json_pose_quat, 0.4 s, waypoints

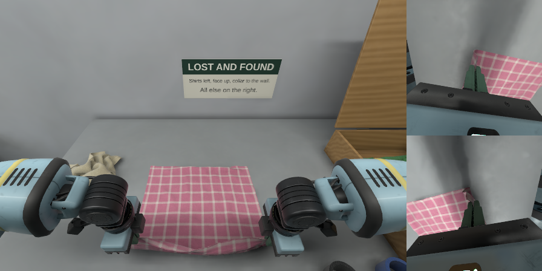R 352 -174 80, 7 1 -100, -100 -1 -7, 2. L 356 182 80, 6 0 -100, 100 1 6, 2. Base. Head 0 40. Camera 153 0 603, 77 0 -64, 0 -100 0
{"right": {"position": [0.352, -0.174, 0.080], "rotation": [0.027, -0.712, 0.702, -0.022], "gripper": 0.002}, "left": {"position": [0.356, 0.182, 0.080], "rotation": [0.022, 0.704, 0.709, 0.021], "gripper": 0.002}, "base": [0.000, 0.000, 0.000], "head": [0.001, 0.698]}

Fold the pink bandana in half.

{"right": {"position": [0.399, -0.173, 0.128], "rotation": [0.019, -0.712, 0.702, -0.016], "gripper": 0.000}, "left": {"position": [0.405, 0.185, 0.128], "rotation": [0.013, 0.704, 0.709, 0.017], "gripper": 0.001}, "head": [0.001, 0.701]}
